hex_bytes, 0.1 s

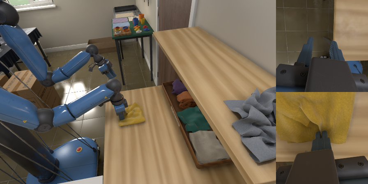R -144 651 555, 1 100 0, 32 0 -95, 2. L -214 578 852, 42 91 -1, -2 0 -100, 40. Base. Camera 668, -5 65 76, 100 8 0

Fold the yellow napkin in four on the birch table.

7FD7F78097FF80280DE93800800800800800800930800800800
